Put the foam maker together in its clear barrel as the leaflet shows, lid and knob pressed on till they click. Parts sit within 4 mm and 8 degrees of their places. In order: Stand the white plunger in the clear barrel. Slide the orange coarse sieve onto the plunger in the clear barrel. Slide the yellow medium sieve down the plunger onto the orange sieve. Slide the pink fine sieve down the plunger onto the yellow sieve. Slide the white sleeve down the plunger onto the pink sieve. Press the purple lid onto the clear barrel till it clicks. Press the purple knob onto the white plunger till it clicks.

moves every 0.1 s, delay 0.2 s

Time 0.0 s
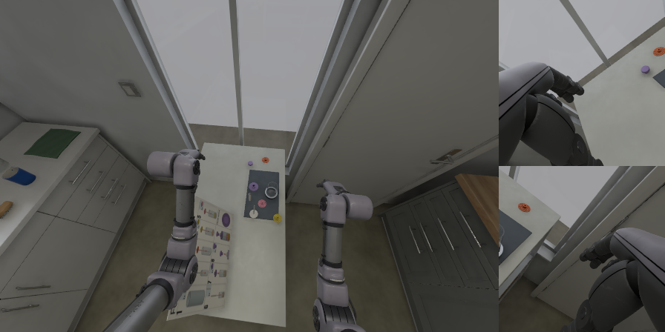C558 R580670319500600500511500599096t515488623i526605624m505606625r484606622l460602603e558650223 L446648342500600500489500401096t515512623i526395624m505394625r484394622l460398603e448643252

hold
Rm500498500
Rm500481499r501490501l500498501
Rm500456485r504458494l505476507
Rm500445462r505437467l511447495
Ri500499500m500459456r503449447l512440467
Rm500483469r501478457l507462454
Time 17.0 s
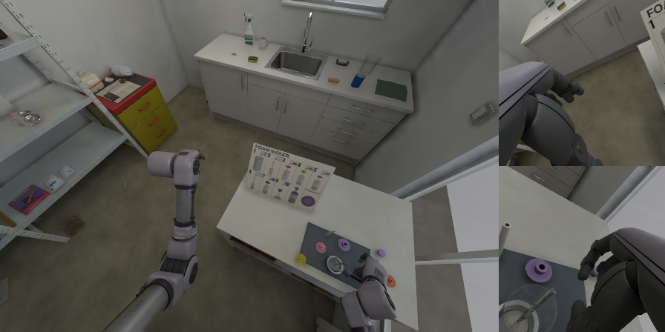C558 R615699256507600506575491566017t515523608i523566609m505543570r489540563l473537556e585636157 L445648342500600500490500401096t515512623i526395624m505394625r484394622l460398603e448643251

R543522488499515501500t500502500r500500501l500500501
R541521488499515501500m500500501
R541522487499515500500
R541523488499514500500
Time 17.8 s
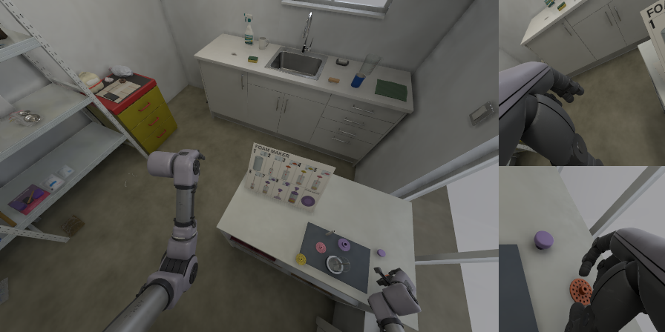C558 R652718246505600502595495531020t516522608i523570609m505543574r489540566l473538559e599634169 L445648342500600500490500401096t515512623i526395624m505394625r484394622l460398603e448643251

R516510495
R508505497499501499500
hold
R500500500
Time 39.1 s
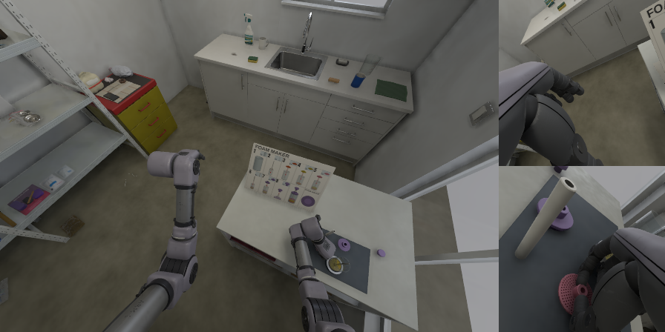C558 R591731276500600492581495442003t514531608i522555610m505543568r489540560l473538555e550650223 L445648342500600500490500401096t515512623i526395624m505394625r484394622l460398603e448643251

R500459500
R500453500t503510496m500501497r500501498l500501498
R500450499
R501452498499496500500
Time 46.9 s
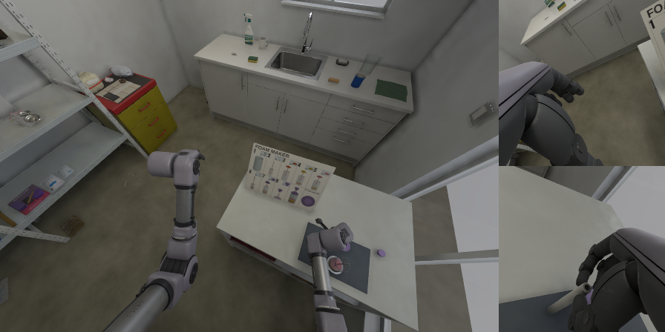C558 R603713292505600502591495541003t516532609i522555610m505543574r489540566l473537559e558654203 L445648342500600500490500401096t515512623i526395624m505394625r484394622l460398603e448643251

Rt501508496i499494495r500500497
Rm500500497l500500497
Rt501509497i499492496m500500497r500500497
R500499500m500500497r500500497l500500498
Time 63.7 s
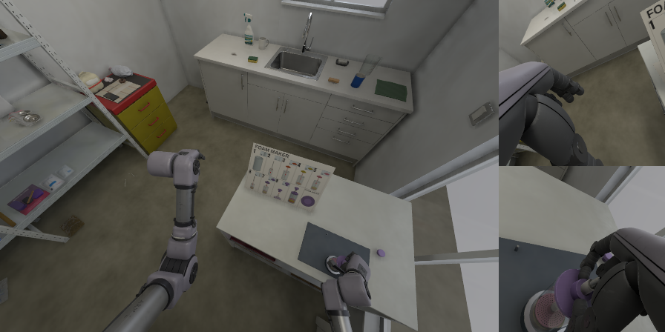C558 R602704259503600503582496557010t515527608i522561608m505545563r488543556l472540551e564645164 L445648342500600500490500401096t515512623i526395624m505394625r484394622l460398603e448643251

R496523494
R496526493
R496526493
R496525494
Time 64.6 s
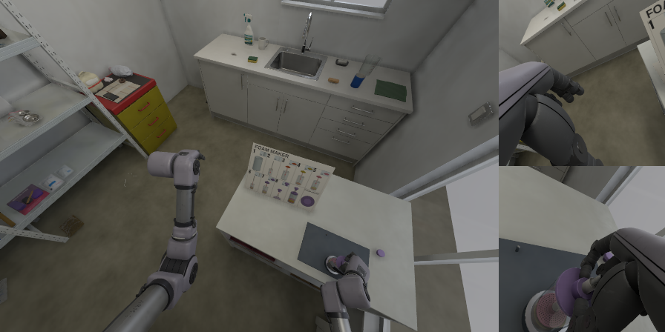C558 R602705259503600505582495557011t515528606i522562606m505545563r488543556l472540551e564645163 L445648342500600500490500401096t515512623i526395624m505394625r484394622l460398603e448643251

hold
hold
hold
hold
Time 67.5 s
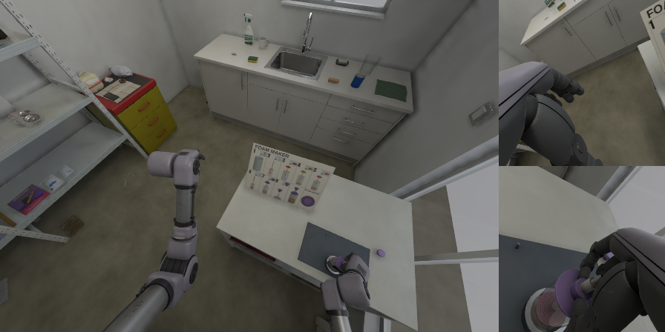C558 R602705258503600502582497557010t514528607i522561609m505545563r488543556l472540551e564645164 L445648342500600500490500401096t515512623i526395624m505394625r484394622l460398603e448643251

R497516496
hold
R498512497
R499507497
R499503498
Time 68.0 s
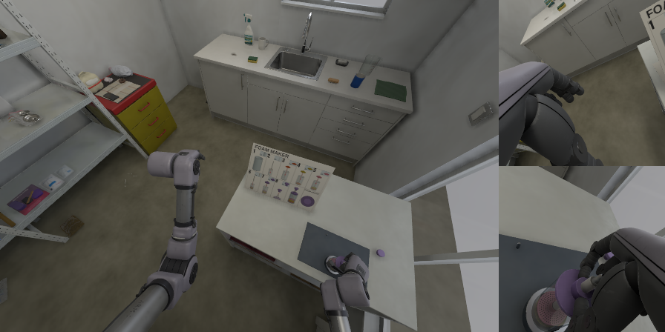C558 R602706258502600503582497557010t514528606i522562608m505545563r488543556l472540551e564645164 L445648342500600500490500401096t515512623i526395624m505394625r484394622l460398603e448643251

R500500499
R500499499
hold
R500500500
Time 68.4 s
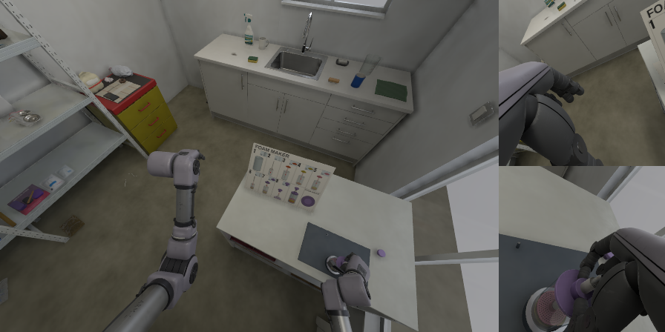C558 R602705258502600502582497557010t514528608i522561610m505545563r488543556l472540551e564645164 L445648342500600500490500401096t515512623i526395624m505394625r484394622l460398603e448643251

hold
Rt502509497i499490495
Rt501503499i500497498
R500499500t500499500i500501500
hold
R500497500t500499500i500501500
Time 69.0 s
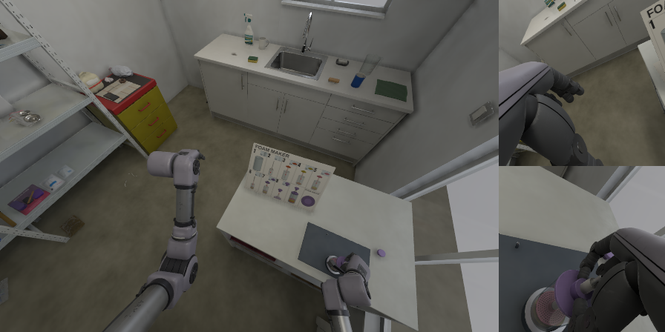C558 R602705258502600502582497556010t515528608i522562610m505545563r488543556l472540551e565645164 L445648342500600500490500401096t515512623i526395624m505394625r484394622l460398603e448643251

R500491500t500499500
R501484500t500497500i500503500
R505480499t501493500i501508500m500499503r500499503l500499502
R510482498t501491501i501510500m500499507r500499505l501498505
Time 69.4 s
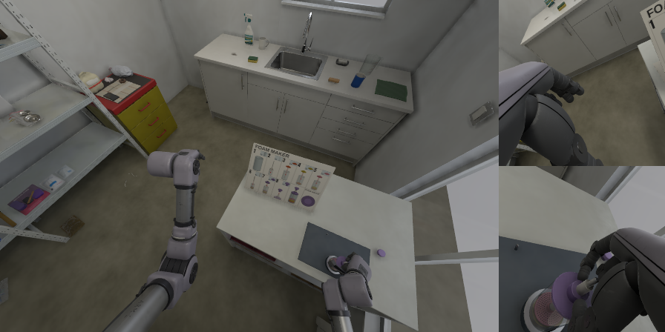C558 R602702258502600502582497556013t514526608i522563610m505545563r488543556l472540551e565645164 L445648342500600500490500401096t515512623i526395624m505394625r484394622l460398603e448643251

R523491496500499500500t501490502i501511500m500498507r500499505l501498507
R536502495t500493503i501509501m500500506r500499506l500499505
R546511495500497500500t500497501m500500504r500499505l500500504
R549517498500496500500i500502501m500501503r500499504
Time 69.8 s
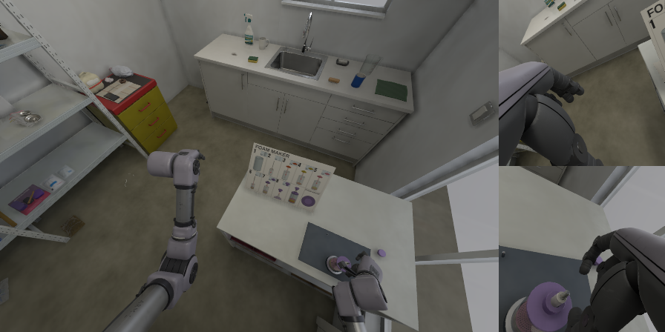C558 R609697257502600502582497557029t515515610i523575610m505543570r488541561l473538557e575642161 L445648342500600500490500401096t515512623i526395624m505394625r484394622l460398603e448643251

R549521501500496500500m500500502
R547523504500495500500
R546525508500495500500r500500501
R546526512500495500500
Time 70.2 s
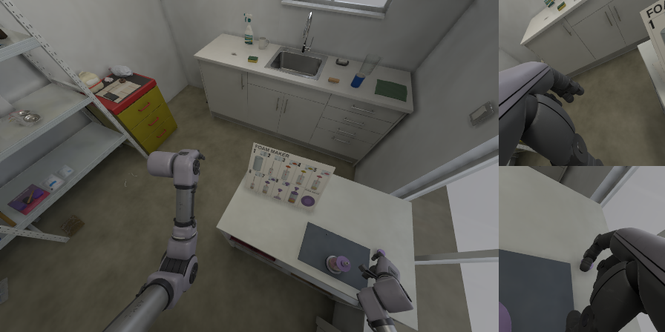C558 R630704257502600501579498562032t515514610i524579611m505543574r489540565l473538559e596633162 L445648342500600500490500401096t515512623i526395624m505394625r484394622l460398603e448643251

R544526517500495500500
R541526519500496500500
R537525520500497499500
R533523520500497499500
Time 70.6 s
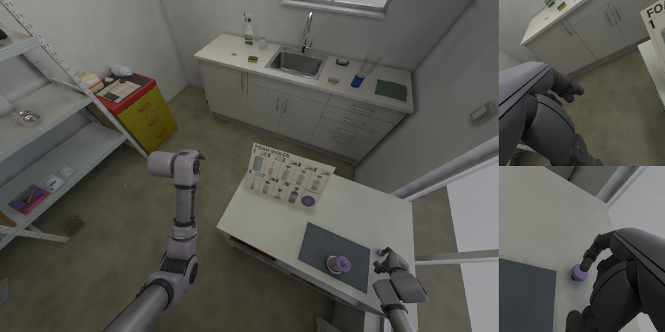C558 R650715263501600501574499568032t515514610i524579611m505543574r489540566l473538559e602634174 L445648342500600500490500401096t515512623i526395624m505394625r484394622l460398603e448643251

R523517516
R515512512
R506507506
hold
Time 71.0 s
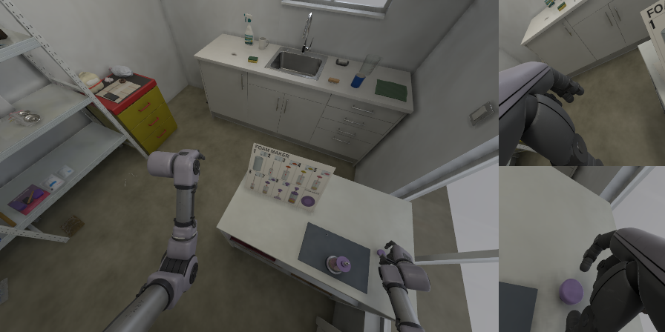C558 R663724270501600501572498570032t515514610i524579611m505543574r489540566l473538559e601639193 L445648342500600500490500401096t515512623i526395624m505394625r484394622l460398603e448643251

hold
hold
R500505500t500502498i500498498
R501510500t500505498i499495498
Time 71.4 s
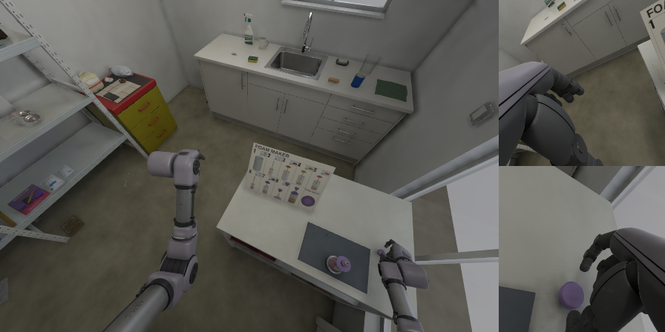C558 R664725271501600501572498570032t515514610i524579611m505543574r489540566l473538559e601639197 L445648342500600500490500401096t515512623i526395624m505394625r484394622l460398603e448643251

R500511500
R500509500t500504500i499496500
R500507500t500505500i499495500
R500505500t500505500i499495500
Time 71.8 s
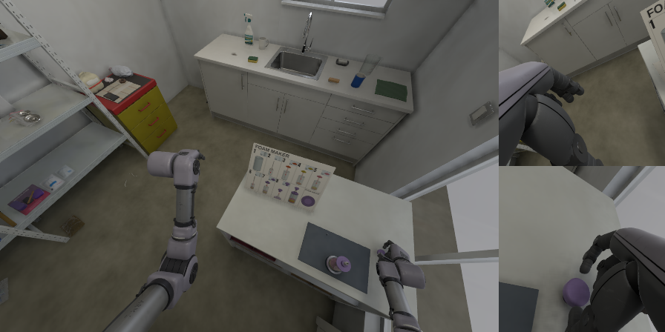C558 R664729271501600501572498570026t515518608i523574610m505543574r489540566l473538559e600640200 L445648342500600500490500401096t515512623i526395624m505394625r484394622l460398603e448643251

R500502500i499495500
Rt500503500i499495500
Ri499495500
Rt501503499i500495498r500500499
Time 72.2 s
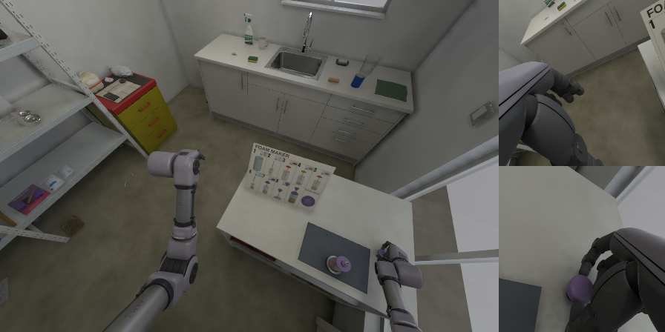C558 R664730271501600501572498570017t515523609i523568610m505543574r489540566l473538559e599641202 L445648342500600500490500401096t515512623i526395624m505394625r484394622l460398603e448643251

Rt502515494i499485492m500500498r500500497l500500498
Rt503527488i498477484m500500497
Rt504529486i498475482m500500497r500500497l500500497
Rt505529486i498473482m500500497r500500497
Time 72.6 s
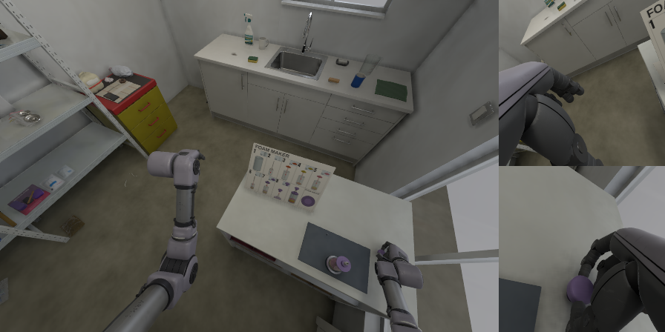C558 R664730271501600501572498570015t515525608i523565609m505543573r489540564l473538558e599641202 L445648342500600500490500401096t515512623i526395624m505394625r484394622l460398603e448643251

Rt507529486m500500497l500500498
Rm500500497r500500497l500500498
R500499500m500500497l500500498
R499493500i498472482m500500497r500501497l500501498
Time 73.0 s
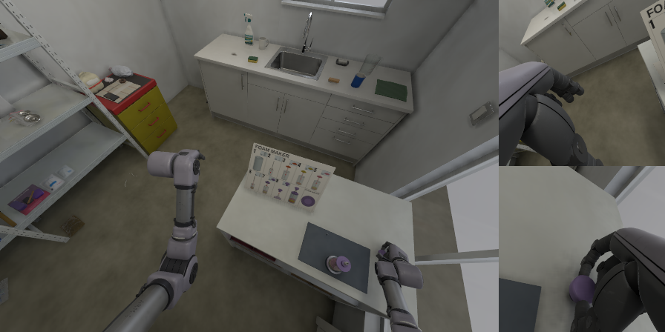C558 R664730271501600501572498570012t512527607i523565609m505543569r489540561l473538556e599641202 L445648342500600500490500401096t515512623i526395624m505394625r484394622l460398603e448643251

R496485499
R487477497i498472481m500500497r500501498l500501498
R477471495
R468467493t509528485m500501498r500501498l500501498
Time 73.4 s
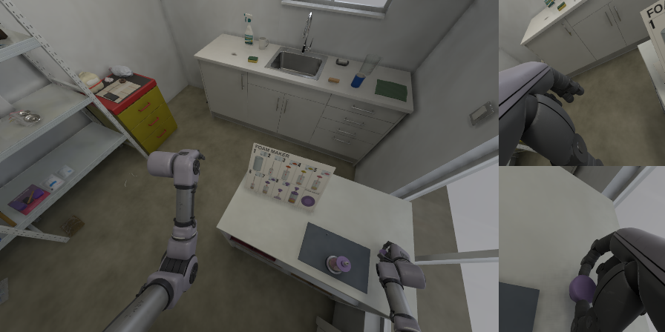C558 R661724271502600501572498570012t512527608i523566609m505543565r488541558l473539553e600640194 L445648342500600500490500401096t515512623i526395624m505394625r484394622l460398603e448643251

R464466493
R462466493
R461466492
R460468492
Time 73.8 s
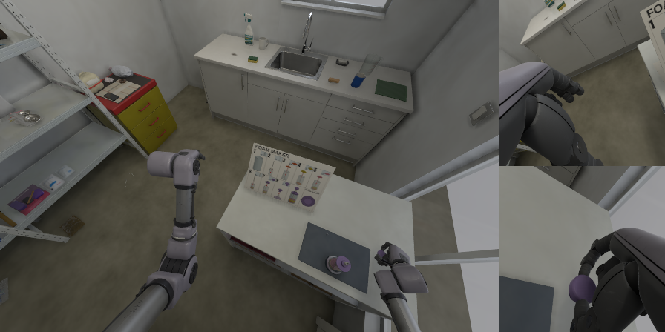C558 R649712268502600501572498570013t512527608i523566609m505544563r488542556l472540551e602636180 L445648342500600500490500401096t515512623i526395624m505394625r484394622l460398603e448643251

R459469492
R459470492
R458471491
R457474491
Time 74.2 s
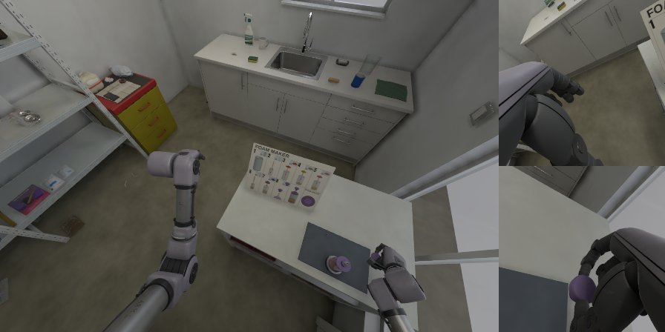C558 R631698264502600502572498570013t512527608i523566609m505544563r488542556l472540551e604630168 L445648342500600500490500401096t515512623i526395624m505394625r484394622l460398603e448643251

R456476492
R460482493
R465490493
R476501495
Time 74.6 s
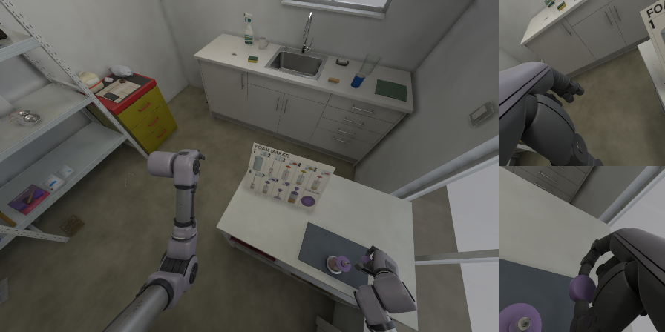C558 R613686260502600502572498570013t512527608i523566609m505544563r488542556l472540551e596631161 L445648342500600500490500401096t515512623i526395624m505394625r484394622l460398603e448643251

R487508498
R496508500
hold
hold
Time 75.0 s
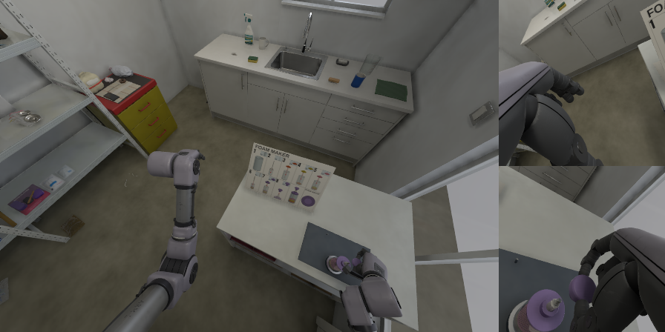C558 R605687258502600501572498570013t512527608i523566609m505544563r488542556l472540551e581638158 L445648342500600500490500401096t515512623i526395624m505394625r484394622l460398603e448643251

R500500500
R499500500t510528485r500501500l500501500
R495503500501500502500
R491506500502500503500
R492508500502500503500
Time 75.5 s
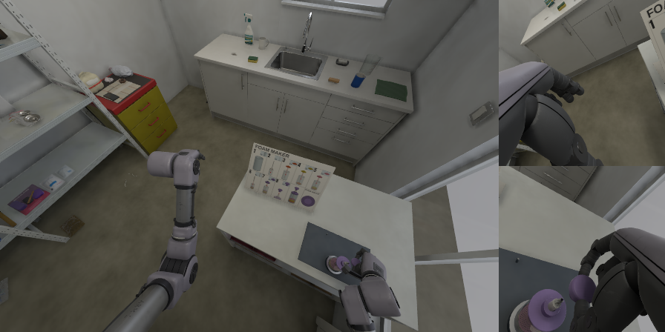C558 R604687259501600501572498570013t513527608i523566609m505544563r488543556l472540551e580639159 L445648342500600500490500401096t515512623i526395624m505394625r484394622l460398603e448643251

R496508500
R500507500
R500506500
R500504500
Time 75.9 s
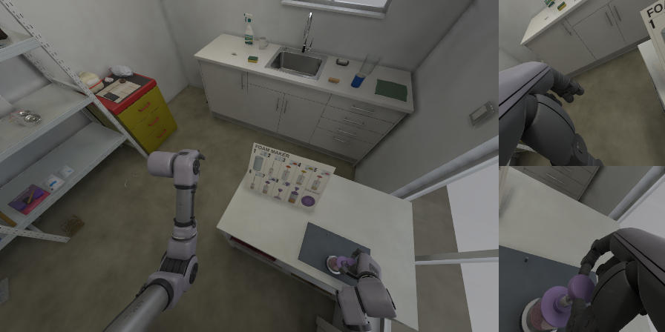C558 R601690259498600503572499570013t516527608i523566609m505544563r488543556l472541551e576640158 L445648342500600500490500401096t515512623i526395624m505394625r484394622l460398603e448643251

hold
hold
hold
R501503500
R501506500
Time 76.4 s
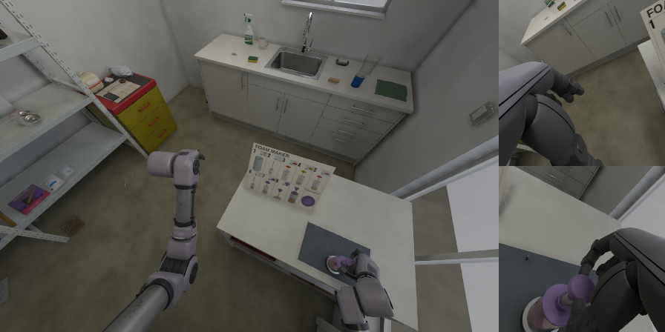C558 R601692259498600504572499570013t516527608i523566609m505544563r488543556l472541551e576640158 L445648342500600500490500401096t515512623i526395624m505394625r484394622l460398603e448643251

R500507499
R499508499
R499511498
R498514497
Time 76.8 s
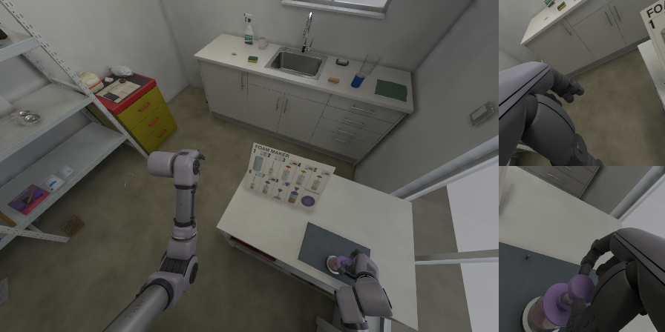C558 R602694259498600504571499570013t516527608i523566609m505544563r488543556l472541551e575640158 L445648342500600500490500401096t515512623i526395624m505394625r484394622l460398603e448643251

R498516496t503528487i497472483
R498518495
Rt504527490i498472485
R498515495
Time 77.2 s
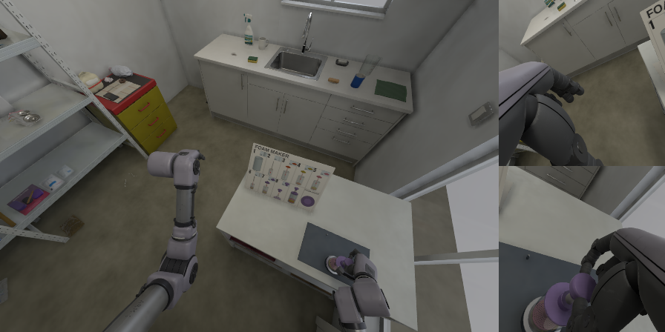C558 R602695259498600505571498570013t516527605i523566607m505544563r488543556l472541551e574640158 L445648342500600500490500401096t515512623i526395624m505394625r484394622l460398603e448643251

R499510496
R499505497
R500501498
R501497499
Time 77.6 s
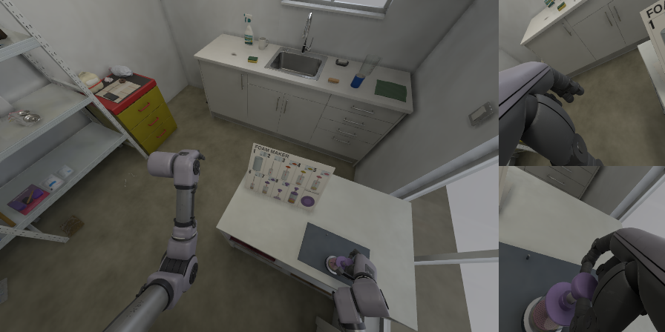C558 R601695259498600505571498570012t514528604i523567606m505544563r488543556l472541551e574640158 L445648342500600500490500401096t515512623i526395624m505394625r484394622l460398603e448643251

hold
R501499500t506527487i497471482
hold
hold
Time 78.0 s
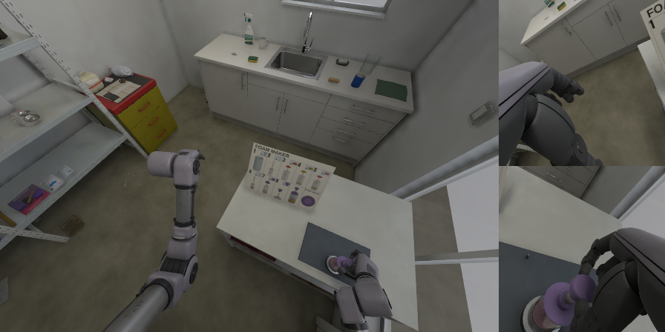C558 R602694259498600504572499570012t513528607i523566609m505544563r488543556l472541551e575640158 L445648342500600500490500401096t515512623i526395624m505394625r484394622l460398603e448643251

hold
R500499500t506521490i498477487
Rt502508498i499491497
R500498500t501500500i500501500
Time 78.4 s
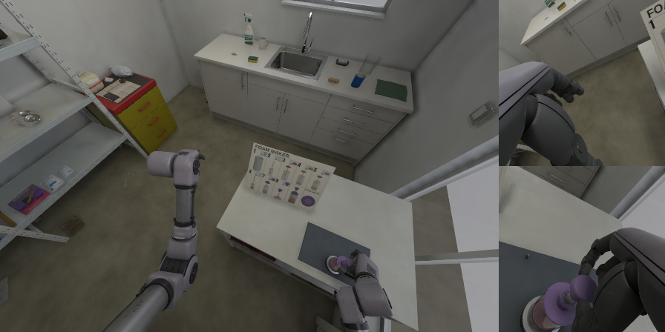C558 R602694259498600504572499570012t511528607i523566609m505544563r488543556l472541551e576640158 L445648342500600500490500401096t515512623i526395624m505394625r484394622l460398603e448643251

Rt501500500
R500498500t501499499
R500497500t500499499i500499499
R500493500t500497500i500501499
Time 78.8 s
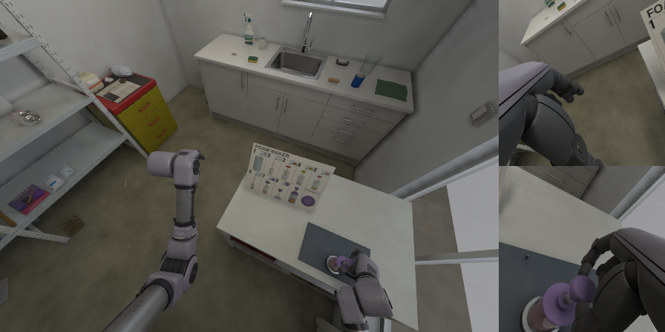C558 R602693259498600504572499570015t511527608i523569610m505544563r488543556l472541551e576640158 L445648342500600500490500401096t515512623i526395624m505394625r484394622l460398603e448643251

R499486500t501493501i501506500m500499503r500499503l500499502
R494476501t503488501i501511501m500500506r500497506l501498505
R488468502t503488506i501511506m500500506r500497507l501498506
R481467504t502491508i500509508m500500506r500498506l500498505
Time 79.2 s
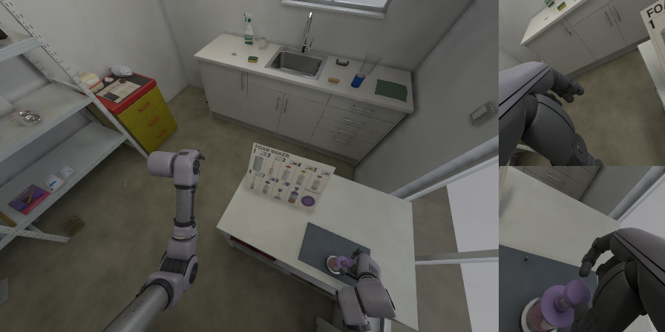C558 R601689259498600504572499570022t512521608i523572609m505544565r488542557l472540552e577639158 L445648342500600500490500401096t515512623i526395624m505394625r484394622l460398603e448643251

R477471504t501495506m500500505r500500504l500499503
R480478504t501498503m500500504r500500503l500500502
R486485503t501499501
R494492501l500500501
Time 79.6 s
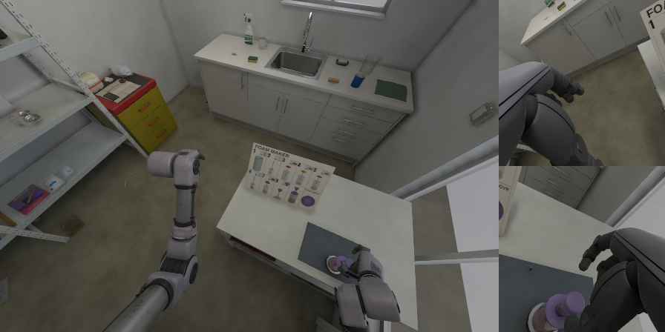C558 R594677260498600504572499570038t514510615i524583617m505544572r489540564l473538558e568643160 L445648342500600500490500401096t515512623i526395624m505394625r484394622l460398603e448643251

hold
R500500500
hold
hold
